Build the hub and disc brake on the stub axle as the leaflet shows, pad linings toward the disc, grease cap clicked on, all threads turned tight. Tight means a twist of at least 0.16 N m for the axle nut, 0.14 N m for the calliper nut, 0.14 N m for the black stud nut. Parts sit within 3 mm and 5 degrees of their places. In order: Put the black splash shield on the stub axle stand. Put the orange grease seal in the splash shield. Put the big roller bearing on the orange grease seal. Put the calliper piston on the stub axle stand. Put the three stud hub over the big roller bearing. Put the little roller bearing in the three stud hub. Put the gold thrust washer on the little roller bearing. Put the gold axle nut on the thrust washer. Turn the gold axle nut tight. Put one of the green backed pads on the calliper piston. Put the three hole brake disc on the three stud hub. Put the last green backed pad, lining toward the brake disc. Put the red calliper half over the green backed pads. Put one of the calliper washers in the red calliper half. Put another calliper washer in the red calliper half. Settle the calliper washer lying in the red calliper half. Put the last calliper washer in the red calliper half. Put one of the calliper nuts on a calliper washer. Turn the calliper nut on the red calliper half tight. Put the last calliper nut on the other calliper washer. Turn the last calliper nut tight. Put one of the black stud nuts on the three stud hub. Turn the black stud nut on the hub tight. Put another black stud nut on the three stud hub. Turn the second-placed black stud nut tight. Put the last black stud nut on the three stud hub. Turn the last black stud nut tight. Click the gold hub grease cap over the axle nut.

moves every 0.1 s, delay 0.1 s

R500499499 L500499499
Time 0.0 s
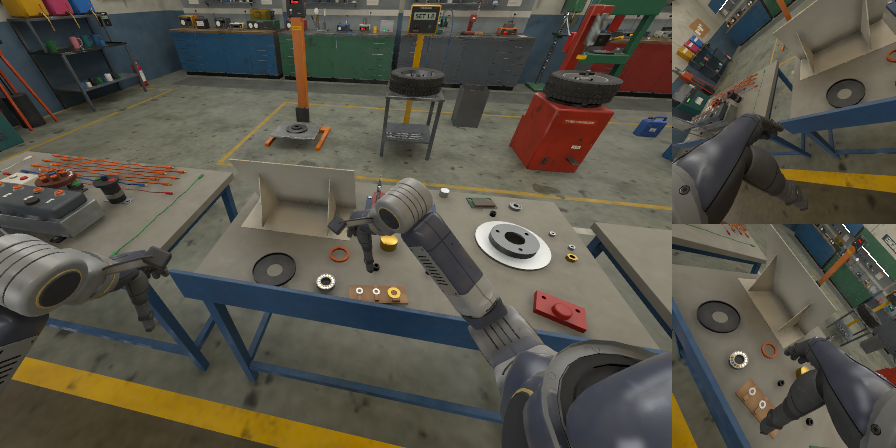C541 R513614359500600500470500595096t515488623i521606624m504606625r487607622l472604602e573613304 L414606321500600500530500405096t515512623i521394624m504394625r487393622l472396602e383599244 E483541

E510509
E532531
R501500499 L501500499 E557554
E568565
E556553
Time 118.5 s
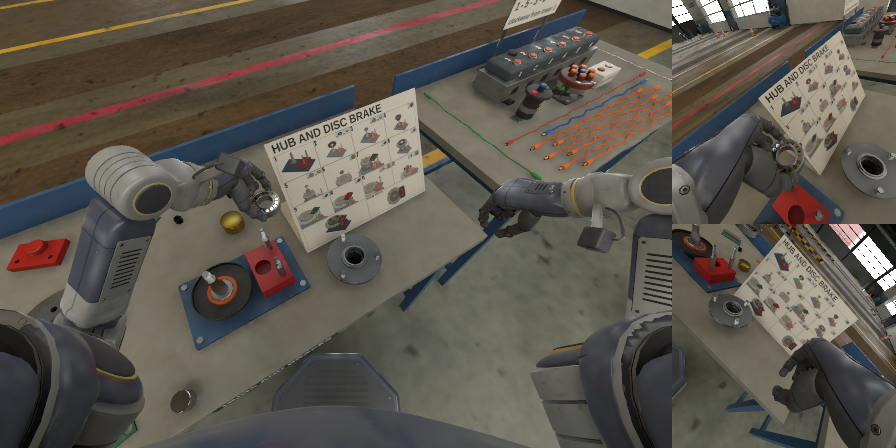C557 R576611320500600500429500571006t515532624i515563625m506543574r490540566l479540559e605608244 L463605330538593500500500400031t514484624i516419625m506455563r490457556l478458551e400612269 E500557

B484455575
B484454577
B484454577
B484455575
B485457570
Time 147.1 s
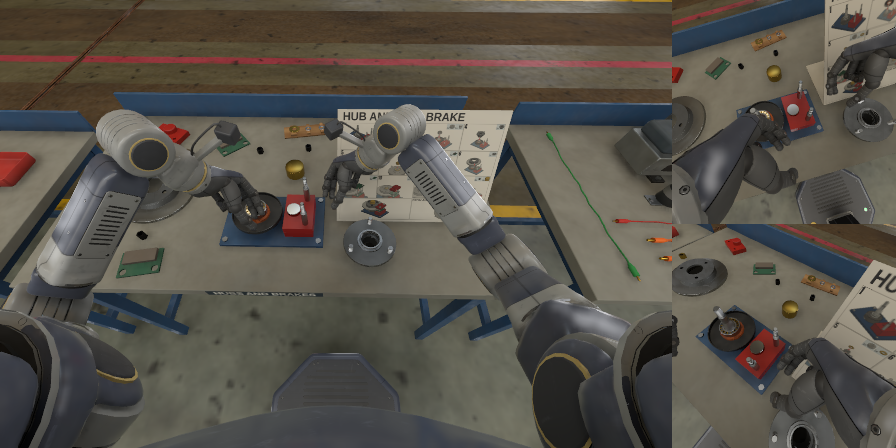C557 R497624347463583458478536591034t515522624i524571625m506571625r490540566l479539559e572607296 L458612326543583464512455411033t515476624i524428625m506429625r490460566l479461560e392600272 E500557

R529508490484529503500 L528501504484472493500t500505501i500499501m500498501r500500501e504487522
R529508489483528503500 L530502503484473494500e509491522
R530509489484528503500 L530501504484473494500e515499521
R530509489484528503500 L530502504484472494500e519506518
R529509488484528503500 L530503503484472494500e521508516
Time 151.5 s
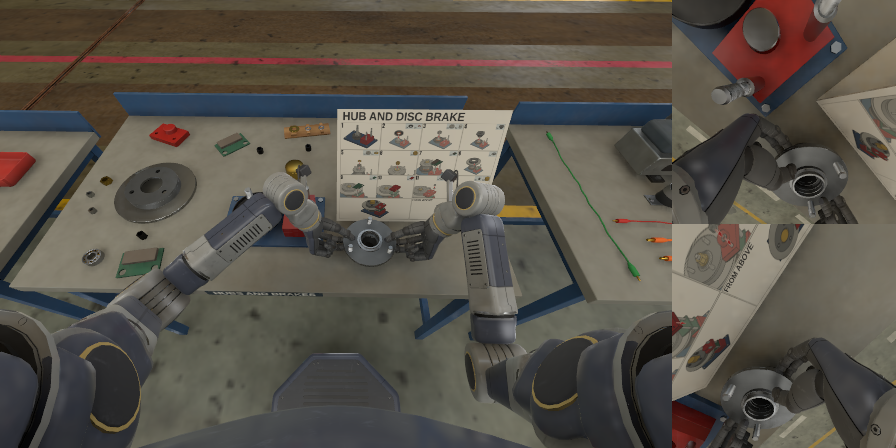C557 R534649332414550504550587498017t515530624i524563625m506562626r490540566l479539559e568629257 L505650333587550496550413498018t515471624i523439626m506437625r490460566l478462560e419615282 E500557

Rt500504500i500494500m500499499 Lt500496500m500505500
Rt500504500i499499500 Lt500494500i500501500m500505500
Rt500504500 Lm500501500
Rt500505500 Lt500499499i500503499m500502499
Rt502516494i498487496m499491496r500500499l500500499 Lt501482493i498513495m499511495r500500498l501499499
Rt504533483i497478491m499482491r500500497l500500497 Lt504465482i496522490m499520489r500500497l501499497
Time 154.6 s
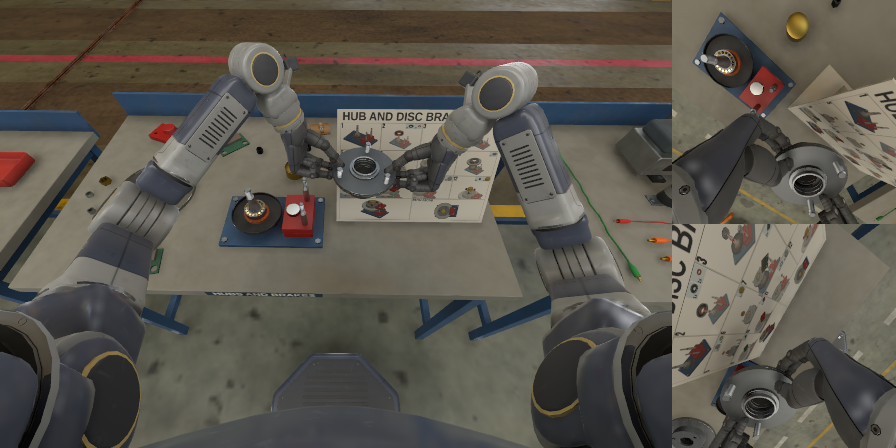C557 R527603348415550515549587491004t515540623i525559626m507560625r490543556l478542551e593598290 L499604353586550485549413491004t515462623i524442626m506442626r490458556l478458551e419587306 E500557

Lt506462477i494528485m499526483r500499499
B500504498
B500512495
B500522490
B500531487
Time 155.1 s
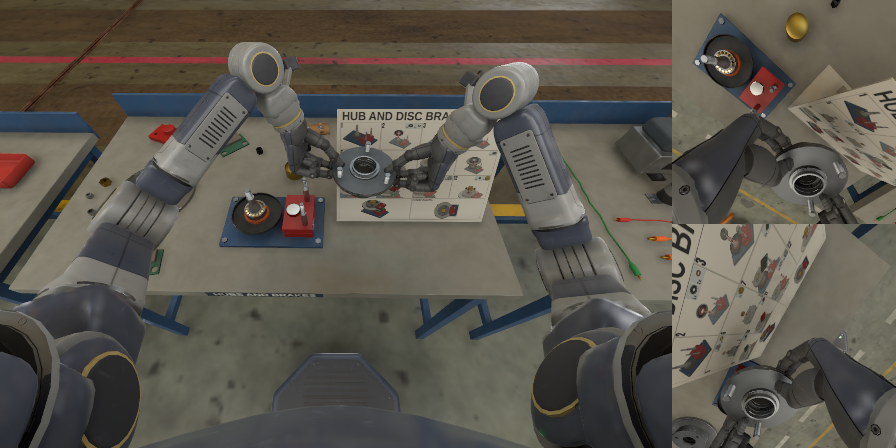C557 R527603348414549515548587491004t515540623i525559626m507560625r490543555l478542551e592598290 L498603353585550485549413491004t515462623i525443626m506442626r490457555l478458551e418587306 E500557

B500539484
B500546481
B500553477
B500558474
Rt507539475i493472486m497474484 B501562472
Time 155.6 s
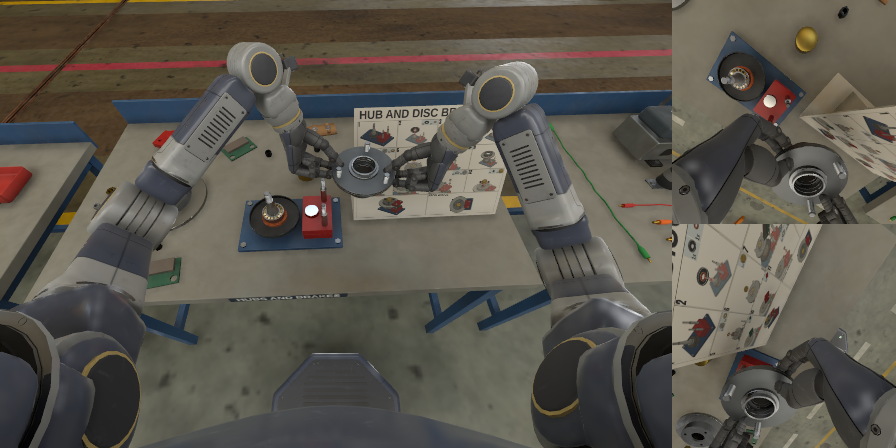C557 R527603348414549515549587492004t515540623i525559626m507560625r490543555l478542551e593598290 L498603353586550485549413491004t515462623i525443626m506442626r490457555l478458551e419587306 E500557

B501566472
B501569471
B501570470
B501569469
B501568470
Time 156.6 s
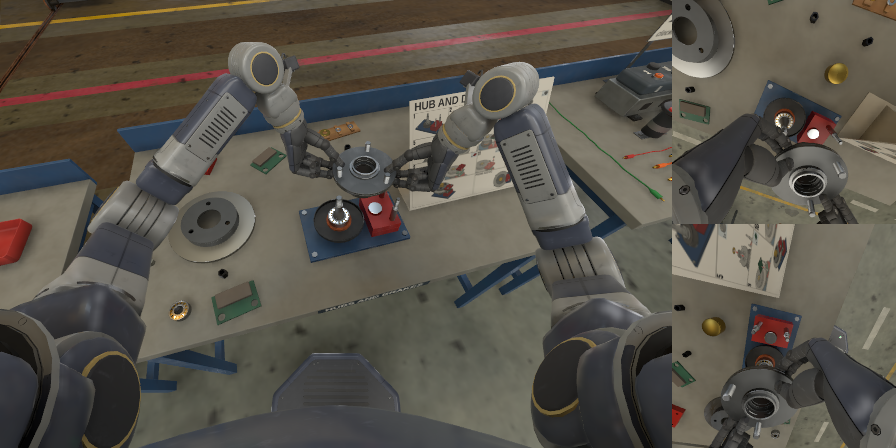C557 R528603348414550515549587491004t515540623i525559626m507560625r490543555l478542551e594598290 L499603353586549485549413492004t515462623i525443626m506442626r490457555l478458551e420587306 E500557

B500539483
B500531487
B500522490
B500513494
hold
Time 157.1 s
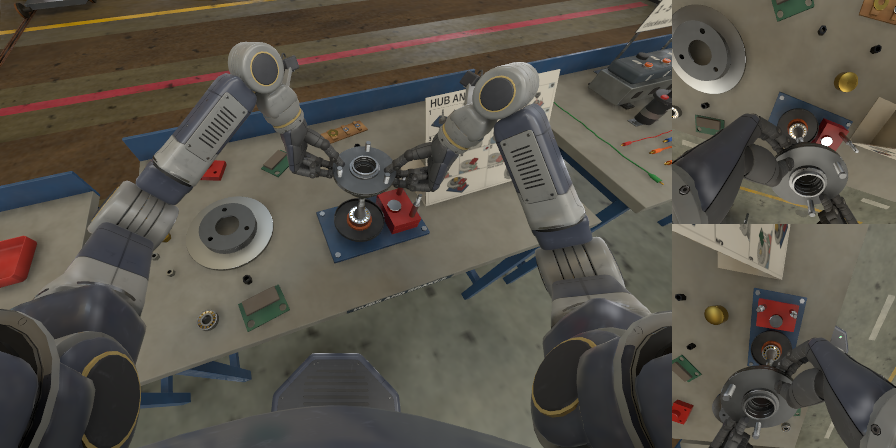C557 R528603348415550515549587491004t515540623i525559626m507560625r490543555l478542551e595598290 L499603353586549485549413492004t516462623i525443626m507442626r490457555l478458551e421587306 E500557

hold
Li493529484m497526482
hold
hold
hold
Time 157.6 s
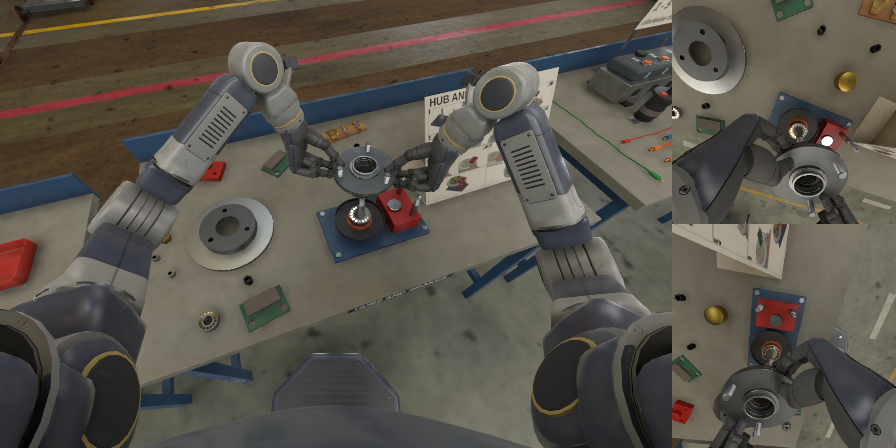C557 R527603348414549515549587491004t515540623i525559626m507560625r490543555l478542551e593598290 L498603353586550485549413491004t516462623i524443626m507442626r490457555l478458551e419587306 E500557

hold
hold
hold
R502504498500500500500e505498497 L501504498500500500500
R503510498e510497494 L502511499
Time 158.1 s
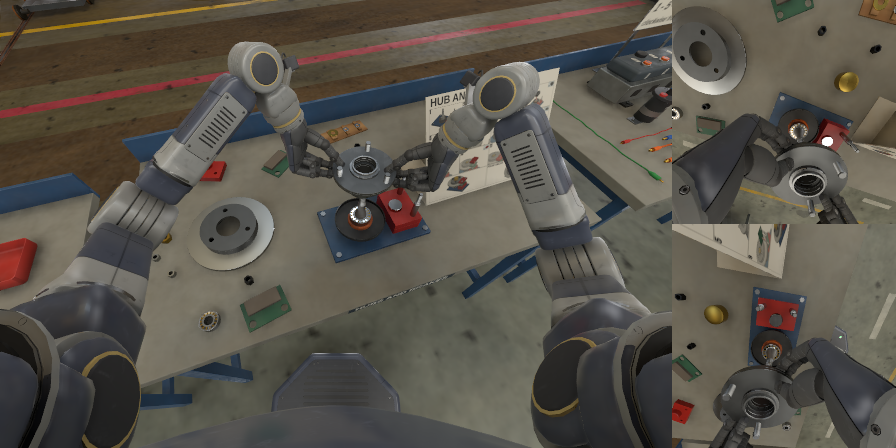C557 R527603348414549515549587491004t515540623i525559626m507560625r490543555l478542551e593598290 L499603353586550485549413491004t516462623i524443626m506442626r490457555l478458551e419587306 E500557

R503513497499501499500t507539476i493471485m498474483e512495493 L502513499499501500500
R503511497e511494494 L502512499
R502506497e507495497 L501507498
Re502497500
hold
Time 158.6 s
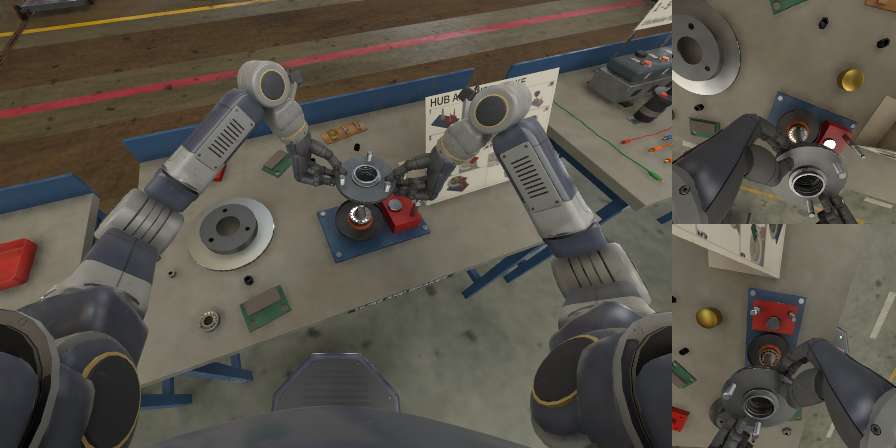C557 R529610348414549515548587490004t515540623i524559626m506560625r490543555l478542551e598596286 L500610353586549484548413492004t516462623i524443626m506442626r490457555l478458551e420590305 E500557

hold
R499498499 L498497498501500501500
R499498499501499500500 L497497498501499501500t506463479
R499502499 L498501498501499501500
R500506498 L498505497
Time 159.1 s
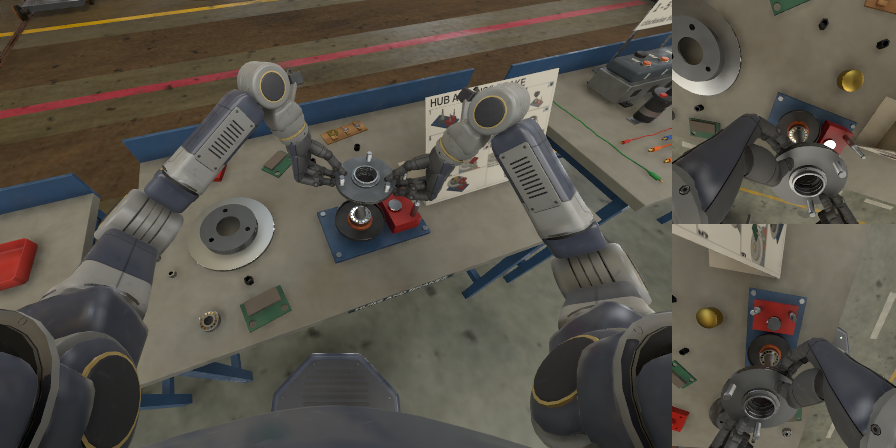C557 R529610348414549515548587491004t515540623i524559626m506560625r490543555l478542551e598597286 L500610353586549485549413492004t516462623i524443626m506443626r490457555l478458551e420590305 E500557

R500509497t506538477 L499509497
R500510498 L499511498
R500513498 L499513499
R500515498 L498515499
R500515498e499506495 L498515498
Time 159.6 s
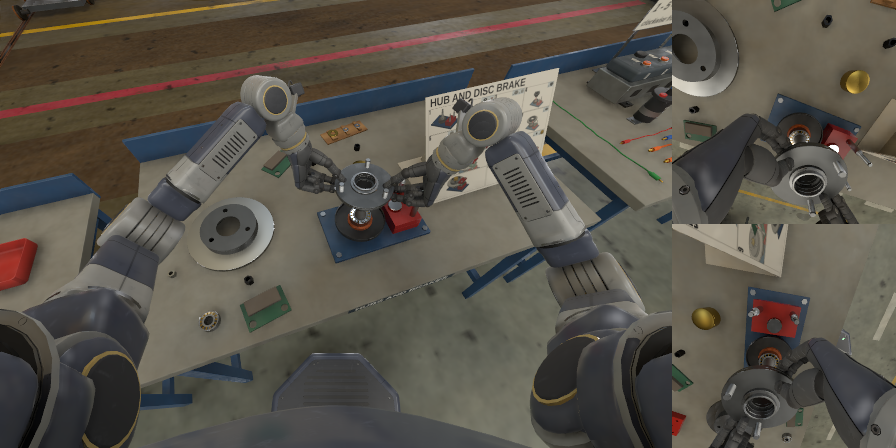C557 R529617348414549515548587491004t515540623i524559626m506560625r490543555l478542551e597600283 L500617353586549485549413492004t516462623i524443626m506443625r490457555l478458551e420593303 E500557

R500515498e500505496 L499515498
R500515498e499505496 L499515498
R500515498e498506496 L499515498
R500514498e498505496 L499513498m498527481
R500511498e498504497 L499511498
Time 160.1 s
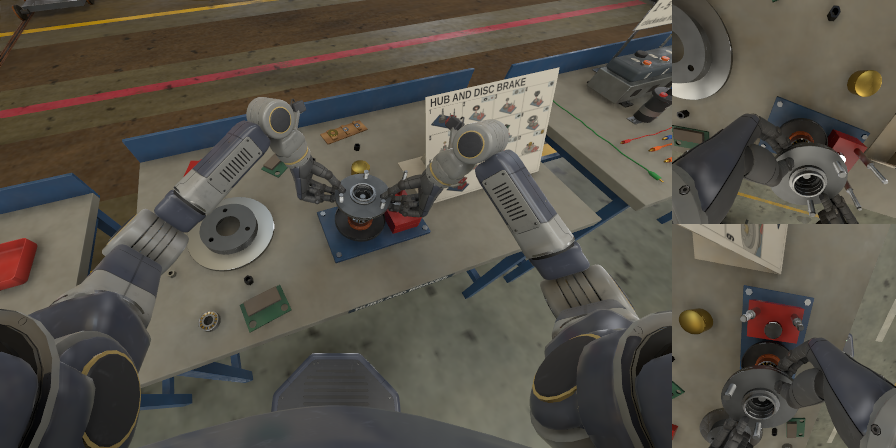C557 R529626348414549515548587491004t515540623i524559626m506560625r490543555l478542551e597604280 L500626353586549485549413492004t516462623i524443626m506443625r490457555l478458551e420598300 E500557

R500504498e499501499 L499505498
R500500497e500499501
Re500498502
R500497498
hold
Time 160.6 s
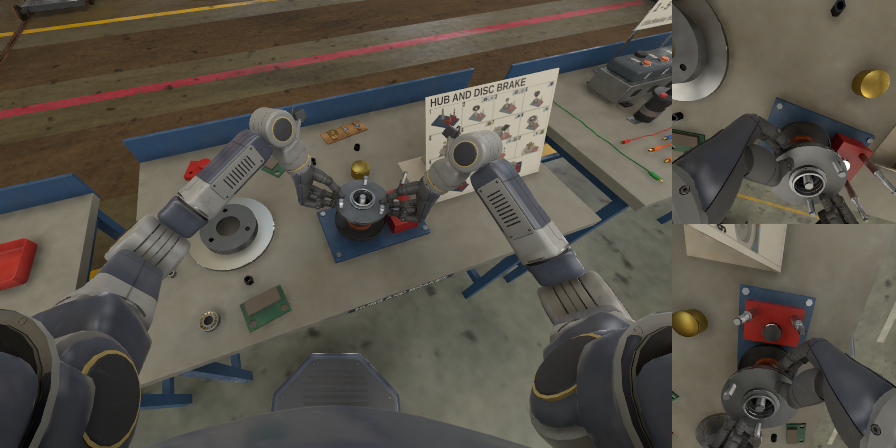C557 R529630348414549515548587491004t515540623i524559626m506560625r490543555l478542551e596606278 L500630353586549485549413492004t516462623i524443626m506443625r490457555l478458551e420599299 E500557

L499497499500500501500
hold
R500497498501500498500 L499497499501500500500
R500499498 L499500499
R500504498 L498505498501501500500
R500509498 L498509498t505464480
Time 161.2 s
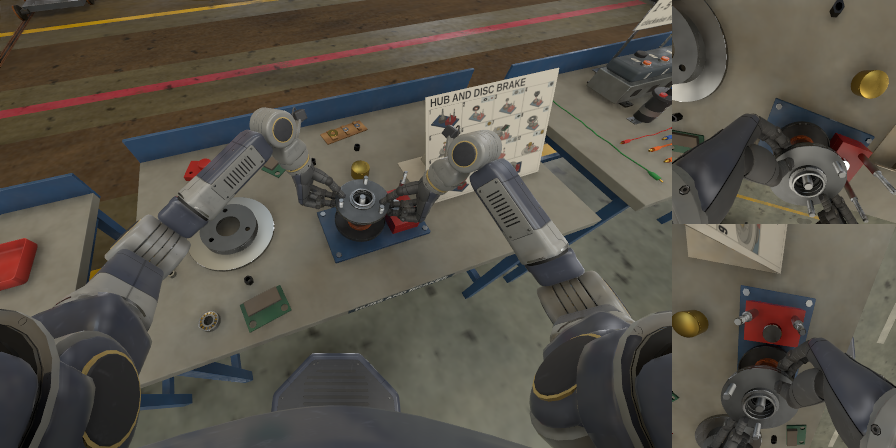C557 R529631348415550515549587492004t515540623i524559626m506560625r490543555l478542551e596606278 L500631353586549485549413491004t516462623i524443626m506443625r490457555l478458551e420600299 E500557

R500511498 L499510499
R501508498 L499508498
L499502498
hold
hold
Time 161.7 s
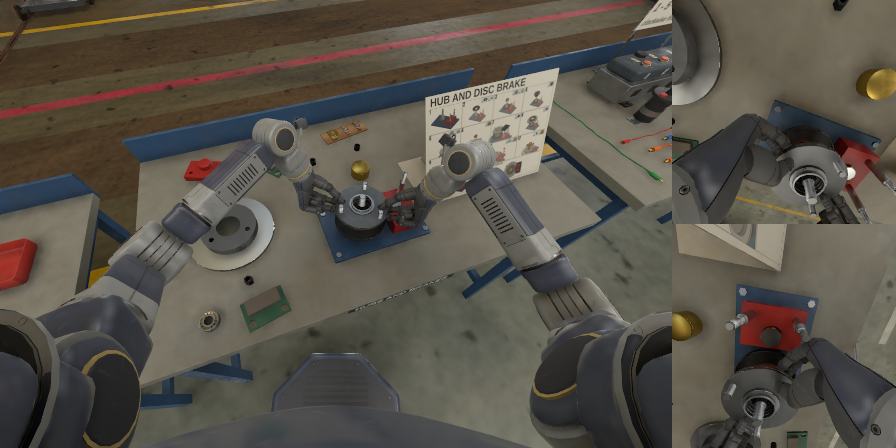C557 R529636348414550515549587492004t515540623i524559626m506560625r490543555l478542551e595608276 L500636353586549485548413491004t516462623i524443626m506443625r490457555l478458551e421602297 E500557

Rt505537478m498474483
R500497498
hold
L498496498
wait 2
R500499498501500500500t504529485i495477489m498479488 L499498499t503471486i495523488m499521486
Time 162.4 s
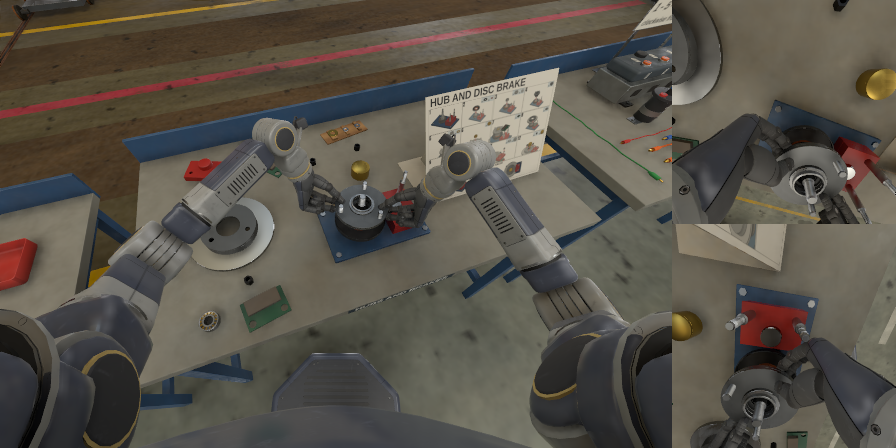C557 R529636348415550515549587492004t515540623i524559626m507560625r490543555l478542551e595608276 L500636353586549485548413491004t516462623i524443626m506443625r490457555l478458551e421602297 E500557

Rt501511496i498492497m499492496 L498498499t501490497i498508497m500508496
R501498498t500499500i500501500m500501500 Lt500501500i500499500m500499500
R502498498t500499500i499502500m501502500 L496498499t500502500i500498500m500498500
R507499497t500497500i500503500m500503500 L491499500t500503500i500498500m500498500
R513499496t500497499i500503499m500503499e507497497 L486499501t500504500i499498499m500498499e492498499
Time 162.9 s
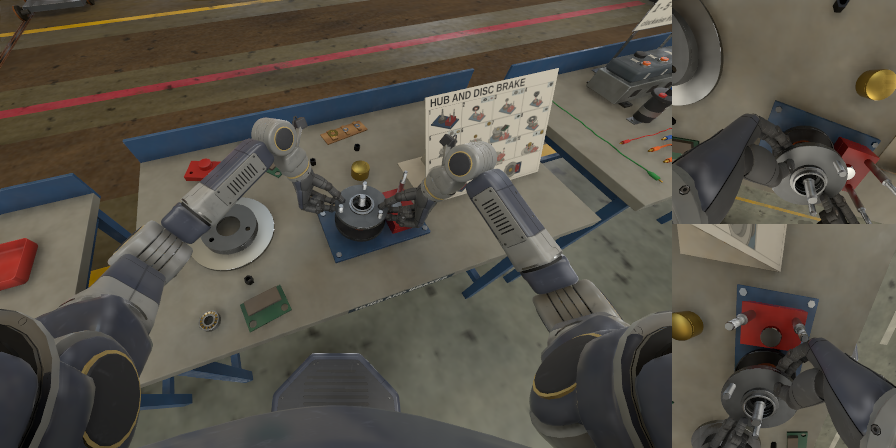C557 R529636348414549516548587493010t515537624i524562626m507563626r490543555l478542551e595609276 L499636354586549485548413490010t516464623i525439626m506439626r490457555l478458551e421602298 E500557

R514496496t500487500i500509499m500510499r500499504l501498503 L485495501500500500500t500510501i500491499m500491499r500502504l501502503e491497499
R513490496t500489501i499507500m500507500l500499504 L486490501t500510501i500491499r500501503l500501503e492495500
R509481497i499504500m500503500r500498507l501498505 L490481500i500494500m500494500r500502506l501502505
R504474498r500499504l500499502 L495474499l500501503
R501474499l500500502 L498475499
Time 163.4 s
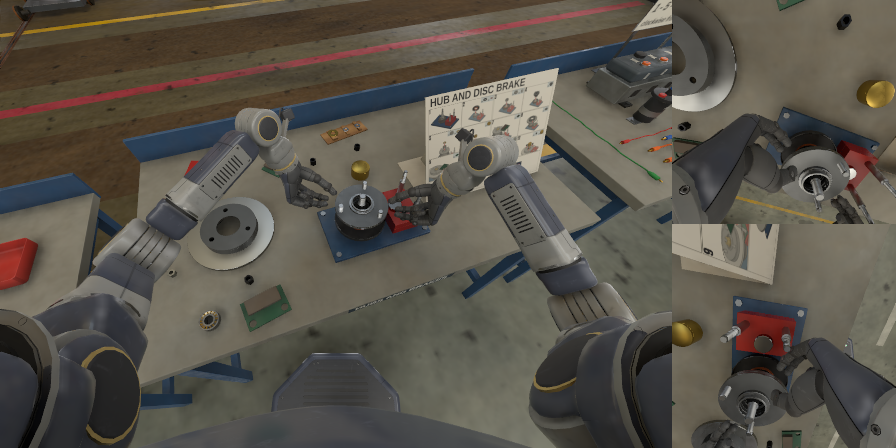C557 R536630347415549516549587492030t515525624i524570626m507570625r490541561l478540555e599606274 L493630355586549485548413490030t515475624i524430625m506430625r490459561l478460555e417599298 E500557

R500481499r500500502l500500502 L500481499i500501500r500500502l500500502
R500490499r500500502 L500489499r500500502
R500496499r500500502 Lr500500502
Rr500500502l501500502 Lr500500502l500500502
Lr500500502
hold
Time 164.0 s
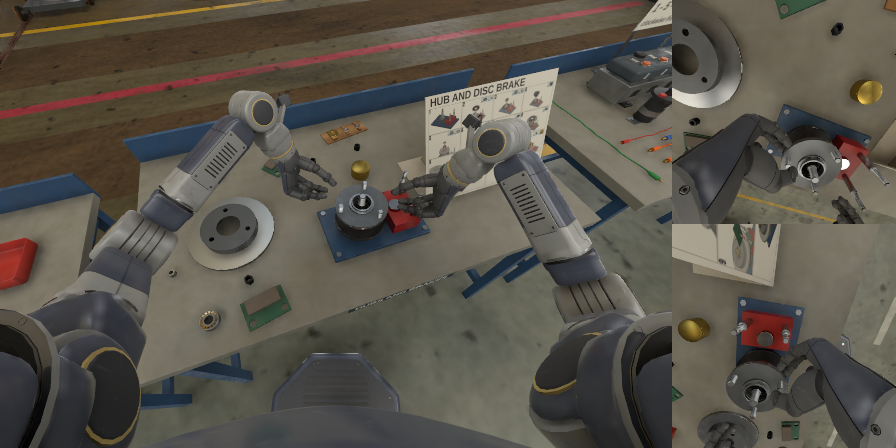C557 R536623347415549516549587492030t515525624i524570625m507570625r490540565l478540559e600603277 L492623355586549485549413490030t515476624i524431625m506430625r490460565l478460559e417596300 E500557

Rl500499501 Ll501501501
L500500499
hold
L500500499
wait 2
R501492497 L492498495503504501500
R504485496501498499500 L483496491506508502500
R506485495505490497500 L474494487510515503500e480498490
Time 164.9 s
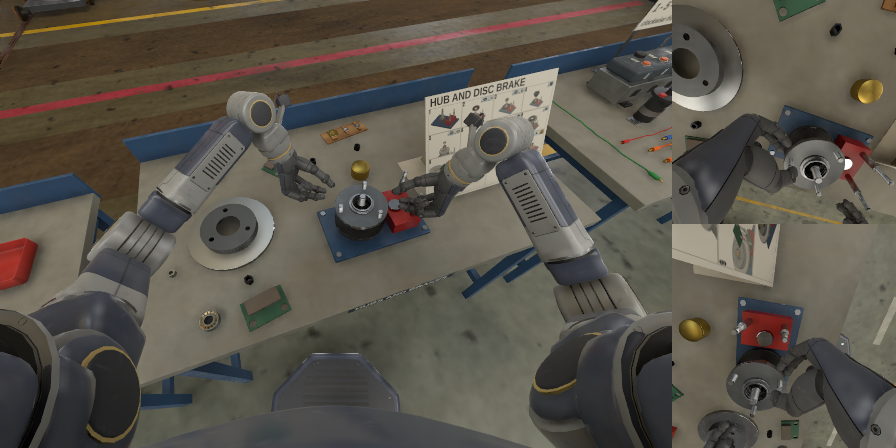C557 R537621347415550515549587493030t515525624i524570625m507570625r490540566l478539560e600603277 L490623354584551483549414486030t515476624i524431625m506430625r490460566l479461560e416597299 E500557

R508488494510482495500 L468493484513521504500e476496487
R511490493513477493500 L466492483515524505500e475496484
R512492492514474492500 L467492483516526505500e476497483
R514493491514473492500 L468492484517527505500e477497483
R515493489514473492500e512491490 L470493484517528506500e479497482
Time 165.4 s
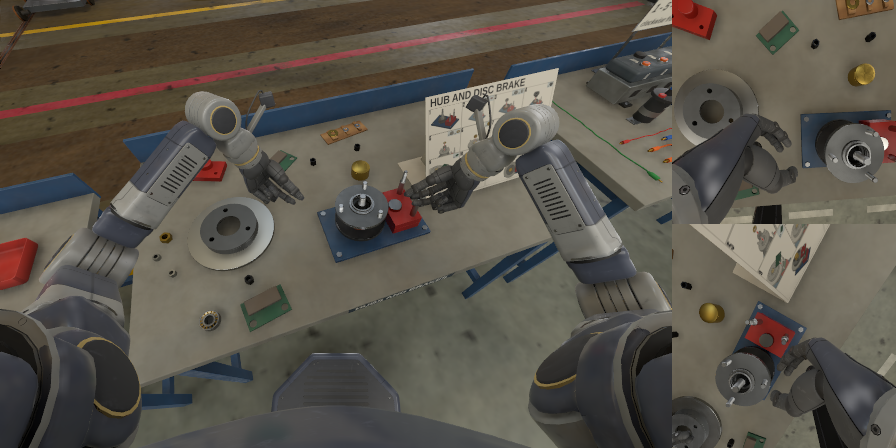C557 R543616343419558494554579530030t515525624i524570625m507570625r490540566l478539560e605598276 L473620345569564466541427445030t515476624i524431625m506430625r490460566l479461560e403596291 E500557

R516494488515473492500e512491487 L471493484517528506500e480497480
R516494488515473493500 L472493484517527506500e481498478
R517495487514473492500 L473493484517527505500e481499476
R517495486514473492500 L473493484517528505500
R515496487514473492500 L472493484517528506500
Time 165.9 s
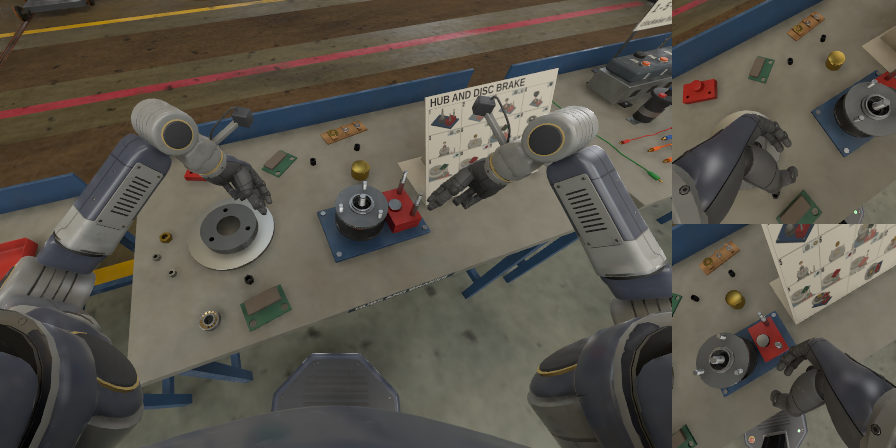C557 R551614337434572476540560569030t515525624i524570625m507570625r490540566l478539560e611595269 L458617338544581461514451414030t515476624i524431625m506430625r490460566l479461560e392595279 E500557

R513496489514473492500 L473493483517527506500
R512497489515473492500 L472494482517527506500
R511497489515473493500e505499483 L471494482517528505500e489503463
R511497488514473493500e505498483 L469493481517528505500
R512497488514473492500 L467493480517527506500
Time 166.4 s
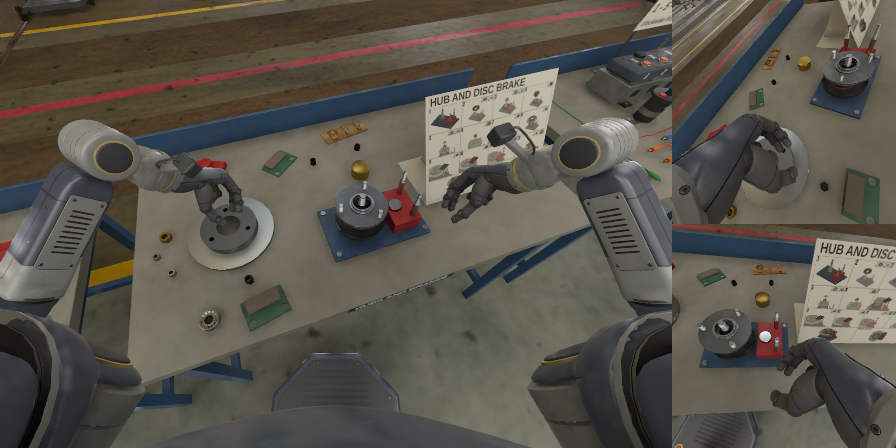C557 R560612331462588471500531595030t515525624i524570625m507570625r490540566l478539560e614595259 L440614328515596476465483408030t515476624i524431625m506430625r490460566l479461560e385596261 E500557

R513497487514473492500 L466493479516525506500
R514497487514473492500 L467494480514523505500
R514497486515473492500 L473495483511518504500
R515497486515473492500 L480497488507512503500
R516498486513475493500e499502478 L489498494503507501500
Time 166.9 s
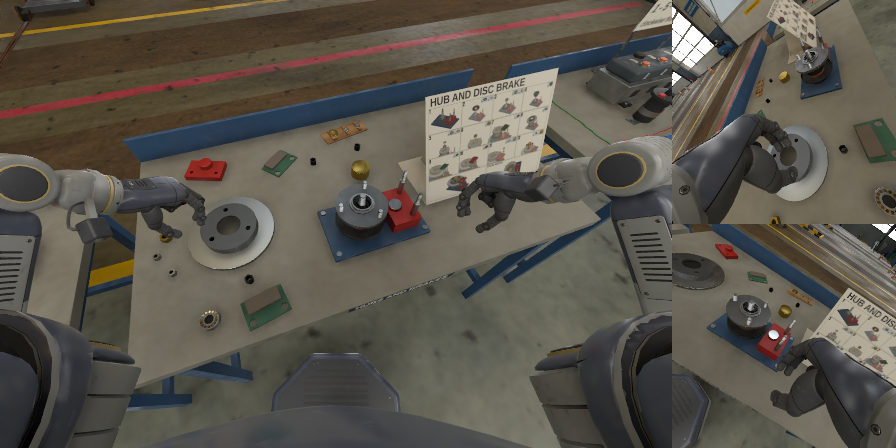C557 R569611325488598485455508589030t515525624i524570625m507570625r490540566l478539560e615596249 L423611320501600499432500426030t515476624i524431625m506430625r490460566l479461560e385600241 E500557

R516498486511478494500 L496499498
R513498488509483495500
R509499491506488496500
R505499495503494498500
hold
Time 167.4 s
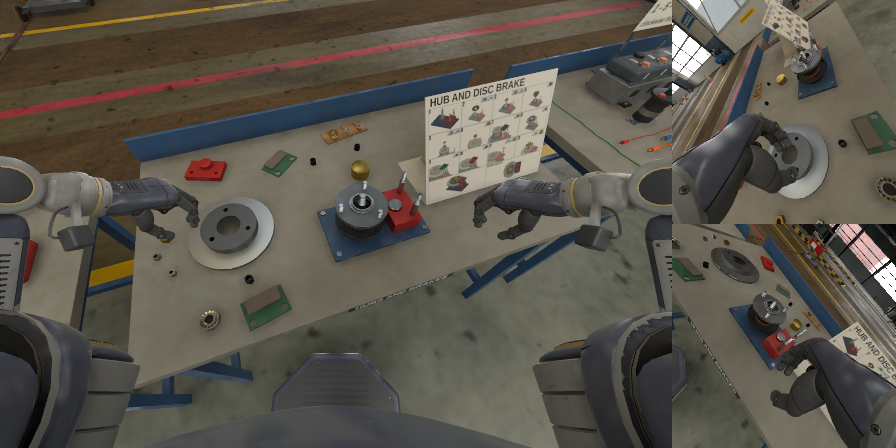C557 R576611320500600500429500571030t515525624i524570625m507570625r490540566l478539560e614598239 L421611319500600500429501429030t515476624i524431625m506430625r490460566l479461560e385600239 E500557

hold
R500500499
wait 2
B500499502
B501497508
B501494518
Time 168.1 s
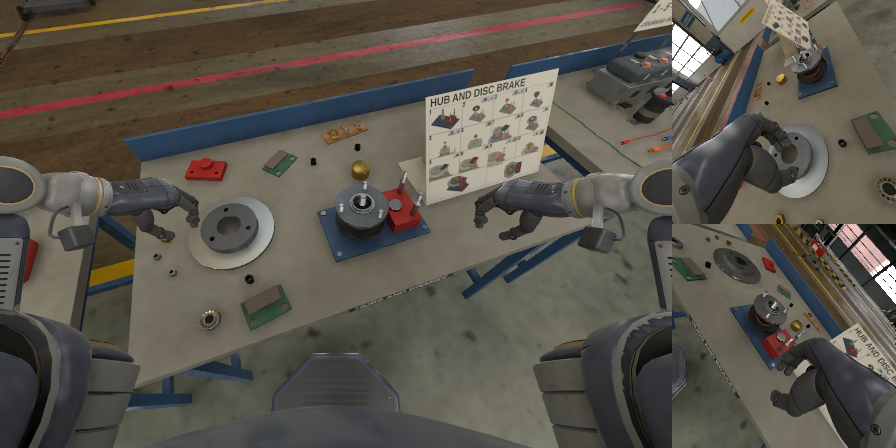C557 R576611320500600500429500571030t515525624i524570625m507570625r490540566l478539560e614598239 L421611319500600500429500429030t515476624i524431625m506430625r490460566l479461560e385600240 E500557

B502491528
B503488537
B504485544
B504482552
B505480559
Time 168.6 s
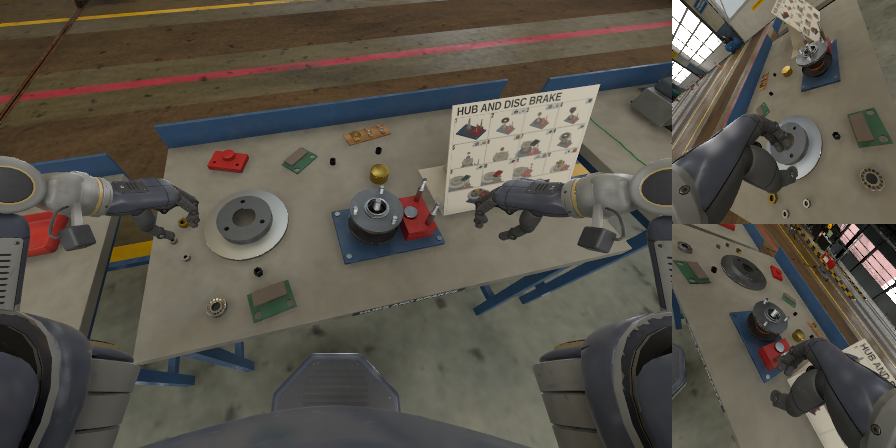C557 R576611320500600500429500571030t515525624i524570625m507570625r490540566l478539560e613598237 L421611319501600500430500429030t515476624i524431625m506430625r490460566l479461560e385600242 E500557

B505478566
B506476571
B507475575
B507474578
B507473580
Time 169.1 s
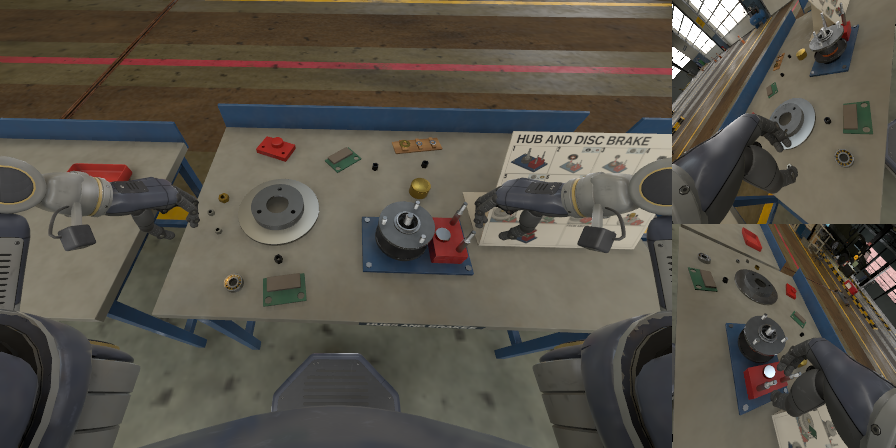C557 R576611320500600500429500571030t515525624i524570625m507570625r490540566l478539560e613598236 L421611319500600500430500429030t515476624i524431625m506430625r490460566l479461560e385600243 E500557

B507473581
B508473581
B507473580
B507474577
B507476573
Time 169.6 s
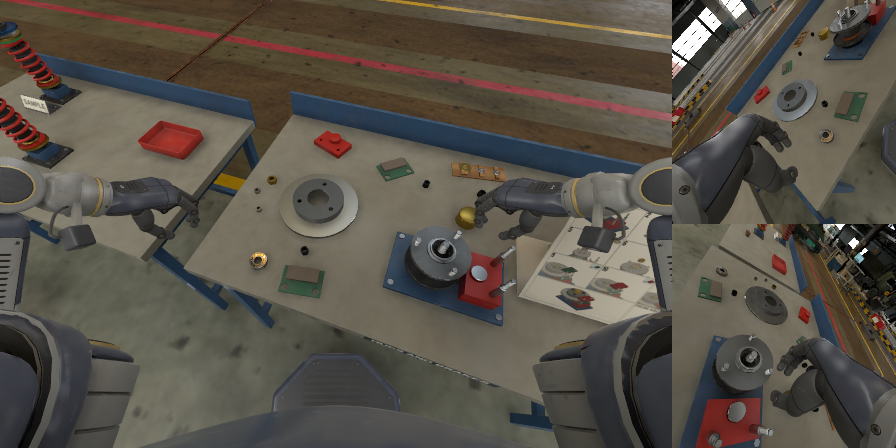C557 R576611320500600500429500571030t515525624i524570625m507570625r490540566l478539560e613598235 L421611319501600500430500429030t515476624i524431625m506430625r490460566l479461560e384600243 E500557

B506477569
B505479564
B505481558
B504483550
B503486542
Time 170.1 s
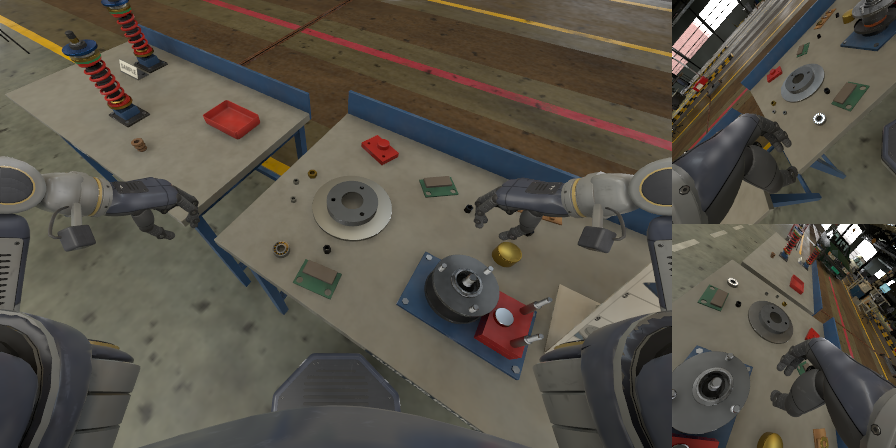C557 R576611320500600500429500571030t515525624i524570625m507570625r490540566l478539560e613598237 L421611319500600500430500429030t515476624i524431625m506430625r490460566l479461560e385600242 E500557

B502489533
B502492525
B501494515
B501498506
hold
